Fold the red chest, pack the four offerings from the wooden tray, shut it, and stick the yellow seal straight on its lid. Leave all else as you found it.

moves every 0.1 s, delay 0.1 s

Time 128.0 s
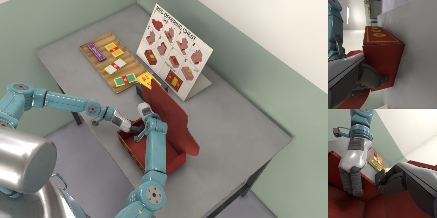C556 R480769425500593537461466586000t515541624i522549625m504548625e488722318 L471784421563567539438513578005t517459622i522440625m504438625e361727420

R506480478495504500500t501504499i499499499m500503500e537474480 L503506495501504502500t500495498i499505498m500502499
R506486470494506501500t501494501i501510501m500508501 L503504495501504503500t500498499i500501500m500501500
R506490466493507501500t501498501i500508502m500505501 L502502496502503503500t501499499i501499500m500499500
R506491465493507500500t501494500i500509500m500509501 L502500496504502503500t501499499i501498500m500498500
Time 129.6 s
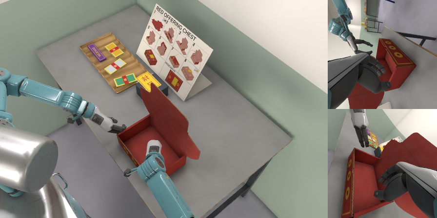C556 R492758367505599510509489599028t515525624i521569625m504569625e522711274 L451762409547578541430505571030t515475624i521430625m504430625e345708422

R508504459496512502500t500498500i500502500m500501500 L491500508489485505500i500497500m500497500
R508504459496512503500t500493500i500506500m501507500e501496467 L491500508489485505500t500504500i500496500m500496500
R508504459496512503500t500498500i500501500m501502500 L492500508489486504500
R508504459497512502500t501493500i500506500m500507500 L492500508489486504500t500504500i500497500m500497500
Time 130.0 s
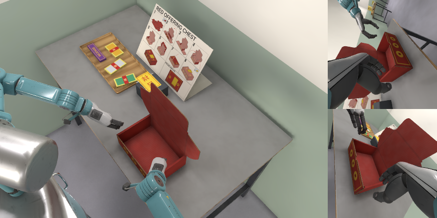C556 R496760350503600504526495596038t515520624i521574626m504574625e523712259 L447762412533587536416510553038t515479624i521427625m504427625e342706421

R507504462497511502500t501491500i500509500m500508500 L491500508490485505500i500497500
R505502476m500508500 L491500508490485505500t500504500i500496500m500497500
R502501491498502501500t500495500 L492500508489485504500
L491500509489485504500t500504500i500497500m500496500
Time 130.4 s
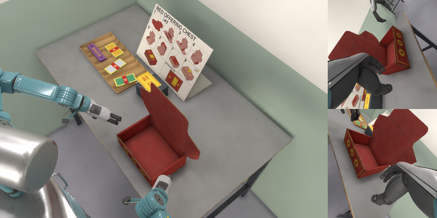C556 R499761335500600501540499592056t515511624i521583626m504583625e522710246 L443762415521594528406511532045t515483624i521423625m504423625e341704421

L491500509489486505500
L491500509490486505500t500504500i500496500m500496500
L491500509490485504500t500502500i500498500m500498500
L491500508489485504500t500504500i500496500m500496500
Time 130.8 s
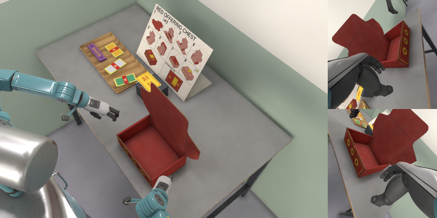C556 R499761335500600500540500592060t515510624i521584626m504584625e522710247 L438762418510598516401509510053t515487624i521420625m504419625e339702421

L491500508490487504500
L495500505494492503500
hold
hold
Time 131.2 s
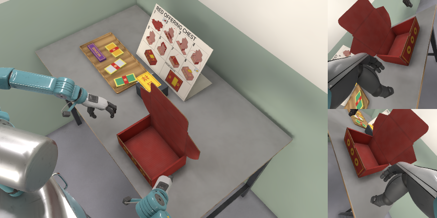C556 R499761335500600499540501592060t515509624i521584626m504584625e522710247 L435762421503600504401504491060t515490624i521416625m504416625e338700420

L500500500500500500500
hold
R499500500
R499500499
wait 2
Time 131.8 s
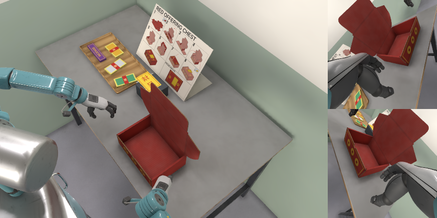C556 R498761335500600499540501592060t515509624i521584626m504584625e522710247 L435762421503600504401503490060t515491624i521416625m504415625e338700420

hold
B499502498
B498509493
B497519486
B495529479
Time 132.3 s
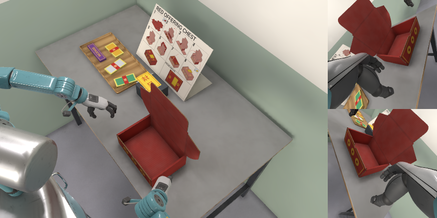C556 R498761334500600500541500591060t515509624i521584626m504584625e520710246 L435762421503600504400503491060t515491624i521416625m504415625e338700422

B494538473
B493547467
B492553462
B491559459
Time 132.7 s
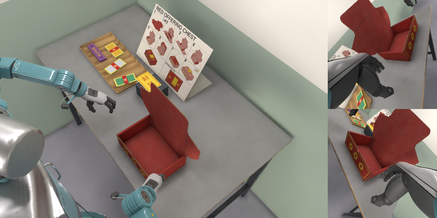C556 R489761337500600500548500588060t515509624i521584626m504584625e504710248 L433762429503600503400503499060t515491624i521416625m504415625e337700437

B491563456
B491565453
B491566452
B491566453
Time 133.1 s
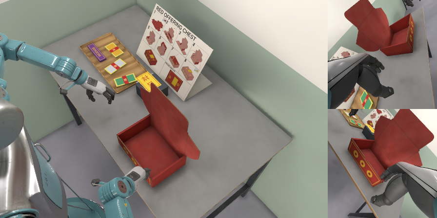C556 R474761345500600500559500580060t515509624i521584626m504584625e477710254 L431762443504600503401503513060t515491624i521416625m504415625e337700464

B491564455
B491560458
B492554461
B493548465
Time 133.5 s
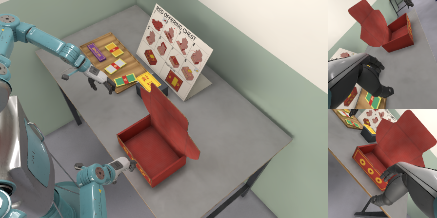C556 R459761354500600500570500571060t515509624i521584626m504584625e450710264 L430762457504600502404503526060t515491624i521416625m504415625e340700491

B494541471
B495532477
B496522483
B497512490
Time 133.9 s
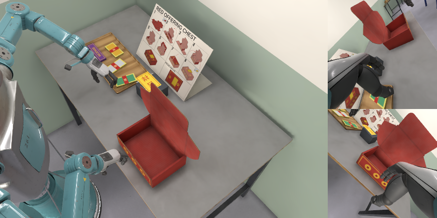C556 R451761362500600499576501565060t515509624i521584626m504584625e433710272 L432762467504600502406504535060t515491624i521416625m504415625e345700509

hold
hold
hold
hold
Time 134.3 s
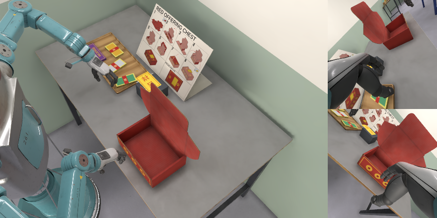C556 R449761362500600500578501563060t515509624i521584626m504584625e430710273 L432762468504600502407503537060t515491624i521416625m504415625e346700512

hold
R502500491 L500502520500493500500t501501500i500499500m500499500
R503500481 L500504540500485501500t501502500i500498500m500498500
R503500477 L500505550499481501500
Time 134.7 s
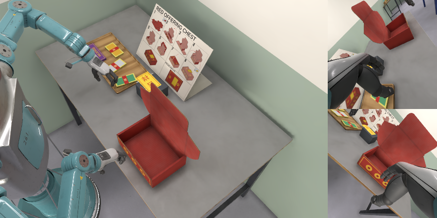C556 R450761361500600500578501563060t515509624i521584626m504584625e429710272 L432763471504600502406503533060t515491624i521416625m504415625e345699512

R503500477 L500505550499481500500t500502500i500498500
R504500478 L500506550500482500500t500502500m500499500
R504500479 L500506550500482501500i500498500m500498500
R503500487 L501506550500481501500t500502500
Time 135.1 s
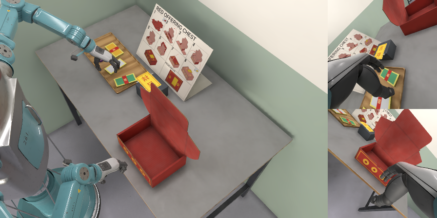C556 R452761351500600500578500563060t515509624i521584626m504584625e422707264 L432765492503600502400503507065t515493624i521413625m504414625e340693512

R501501495 L501505550500481501500i500498500
L500505550500482500500t500502500m500498500
R500500500 L500505549500482500500i500498500
L500505549500482501500
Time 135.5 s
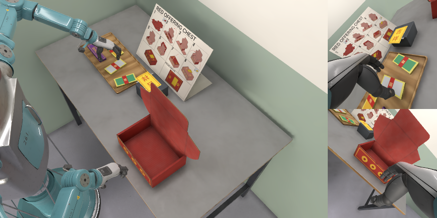C556 R452761348500600500577500563060t515509624i521584626m504584625e419705261 L431767513501600501402502480068t515495624i521412625m504412625e339692512

L500505549500481501500
L499505549500481500500
L499506549500482500500
L499505549500482500500
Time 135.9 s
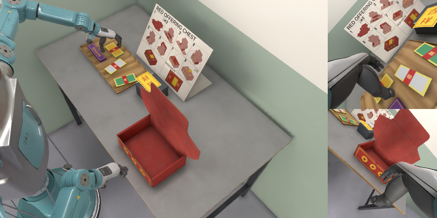C556 R452761348500600500577501563060t515509624i521584626m504584625e419705261 L430769533500600500411500454070t515495624i522410625m504411625e341695512

L499505546500483500500
L500503529500489500500
hold
hold
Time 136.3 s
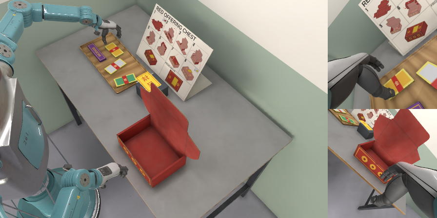C556 R452761348500600500578501563060t515509624i521584626m504584625e419705261 L430771551500600499424499436070t515495624i521410625m504411625e346701512

hold
L500500500
L500511500
L501530499
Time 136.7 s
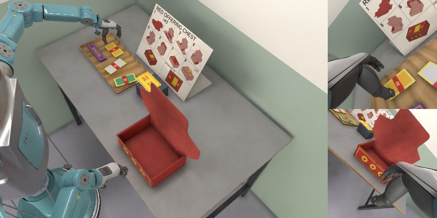C556 R452761348500600500577501563060t515509624i521584626m504584625e419705261 L430771551500600500424500435070t515495624i521410625m504411625e346701512

L501539498
L500534498
L500524499
L500517500
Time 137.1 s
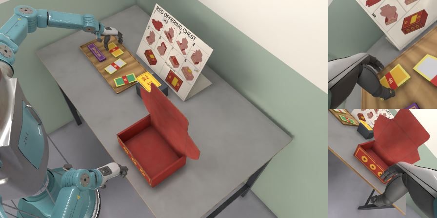C556 R452761348500600500577501563060t515509624i521584626m504584625e419705261 L430784551500600500424500435070t515495624i521410625m504411625e349708510

L500511501
hold
L500501500
hold
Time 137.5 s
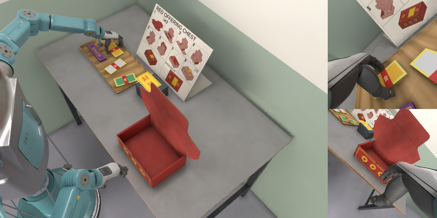C556 R452761348500600500577501563060t515509624i521584626m504584625e419705261 L430789551500600500424500435070t515495624i521410625m504411625e350711510

Lt500493500i500506500m500506500
Lt500487500i500512500m500511500
Li500512500m500512500
Lt500498500i500501500m501500500
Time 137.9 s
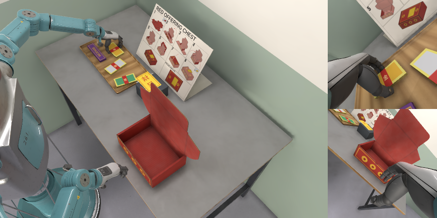C556 R452761348500600500578501563060t515509624i521584626m504584625e419705261 L430789551500600500424500435055t515488624i521418625m504418625e350711510

Lt500493500i499503500m501500500
Lt501485498i499507499m500502499
Lt501482498i499511499m500506499
Li500511499
Lt501482497i500514498m500508499
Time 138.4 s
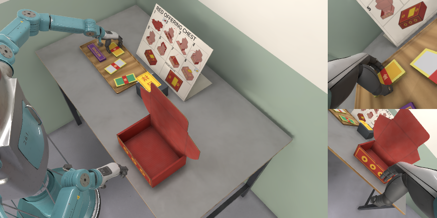C556 R452761348500600500578501563060t515509624i521584626m504584625e419705261 L430789551500600500424500435051t515485624i521419625m504419625e350711510

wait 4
L500499500
hold
hold
hold
L499489500
L500477498
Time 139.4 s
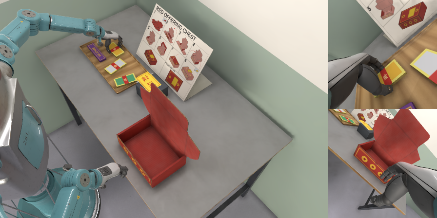C556 R452761348500600500577501563060t515509624i521584626m504584625e419705261 L430789551500600500424500435051t515485624i521420625m504419625e350711510

L501465490500502500500
L503461480500504500500
L506470465500508500500
L508483451499511500500
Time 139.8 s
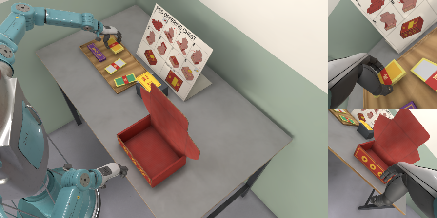C556 R452761348500600500578501563060t515509624i521584626m504584625e419705261 L431776547500600500422500437051t515485624i521420625m504419625e346703511

L509492444499512501500
L509493444500512501500
L509494444500512500500
L509494444499512500500
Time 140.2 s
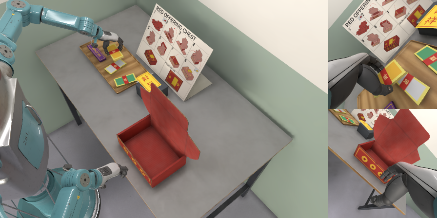C556 R452761348500600500578501563060t515509624i521584626m504584625e419705261 L435771525499600501413500451051t515485624i521420625m504419625e344699512

L509495444499511500500e510507499
L510494445499510500500
L510494445500509499500
L510496444500507499500
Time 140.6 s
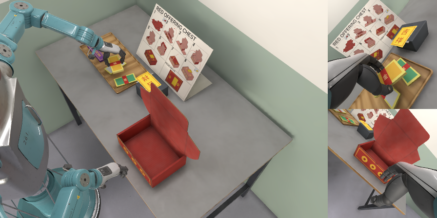C556 R452761348500600500578501563060t515509624i521584626m504584625e419705261 L439768501500600500406500466051t515485624i521420625m504419625e347702511

L511496444500505499500
L511496444499504499500
L511496445500503499500
L511496445500501499500e535528484
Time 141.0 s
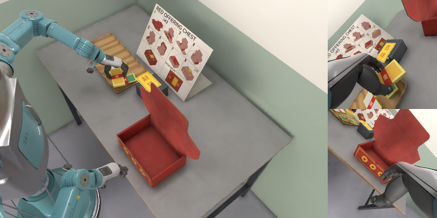C556 R452761348500600500578501563060t515509624i521584626m504584625e419705261 L444767478501600500404501474051t515485624i521420625m504419625e356712509

L512497445500499498500t500481497e539528479
L513497445500498498500e541528473
L514497445501498498500e543528467
L514497445501497499500e544525462
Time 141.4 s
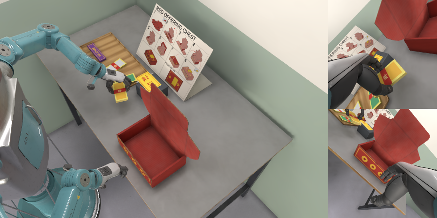C556 R452761348500600499578501563060t515509624i521584626m504584625e419705261 L450765455504600501404504473051t515485624i521420625m504419625e372725500

L516498446500495500500e544520457
R500500500 L520496447499494500500e544515452
L524496448499492502500e543509448
L528496451498490504500e542503444
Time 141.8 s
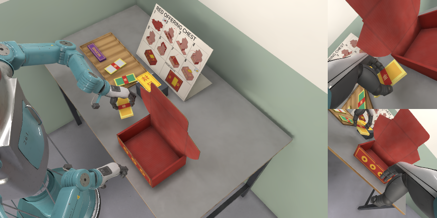C556 R452761348500600499578501563060t515509624i521584626m504584625e419705261 L457764432504600501406505467051t514485624i521420625m504419625e391733483

L533495453498488504500e539496442
L535496455498488504500e537486443
L535497455499489502500e532478446
L534498455500490500500e526478444
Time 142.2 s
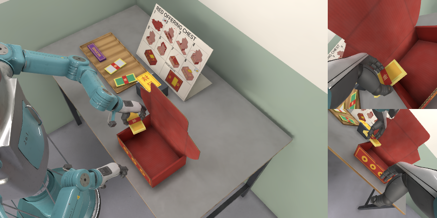C556 R452761348500600499578501563060t515509624i521584626m504584625e419705261 L470762412498600499413498452051t514485624i521420625m504419625e409732459

L534499454500491498500e521476442
L531499456501493497500e516470446
L520499473e510477466
L508499491500499498500
